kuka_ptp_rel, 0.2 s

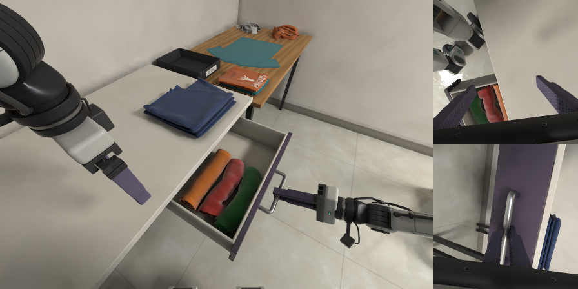R joints 57 69 -113 95 27 34 -64, 413 -208 729, 43 82 -37, 20 32 93, 14. L joints 97 57 -79 132 -78 97 39, 334 196 967, 6 -4 -100, 61 80 0, 128. Torso joints 317. Base. Head 0 49. Camera 147 -1 1283, 66 0 -75, 0 -100 0

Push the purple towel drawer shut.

R: PTP_REL {A1 -0.13, A2 -2.17, A3 1.24, A4 -0.10, A5 0.90, A6 -2.21, A7 -0.06}
R: GRIP(1.0)
